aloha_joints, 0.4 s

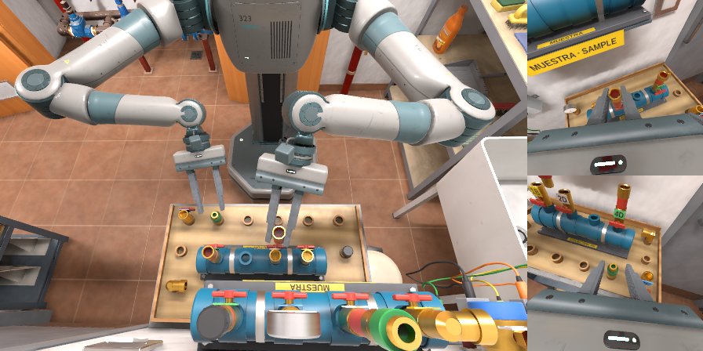R joints 93 44 -104 137 -148 78 93, 606 -140 96, 74 16 -65, 21 -98 0, 49. L joints 91 28 -75 112 -129 87 68, 714 49 243, 73 -16 -67, -22 -98 -1, 26. Torso joints 685. Base. Camera 835 49 796, -43 -6 -90, -5 100 -4
[1.587, 0.489, -1.313, 1.963, -2.250, 1.520, 1.190, 0.21, 1.618, 0.762, -1.819, 2.399, -2.588, 1.360, 1.615, 0.38, 0.685, 0.000, 0.000, 0.000]

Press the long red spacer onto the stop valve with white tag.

[1.576, 0.465, -1.332, 1.871, -2.274, 1.447, 1.146, 0.13, 1.618, 0.763, -1.819, 2.400, -2.589, 1.359, 1.615, 0.38, 0.685, 0.000, 0.000, 0.000]
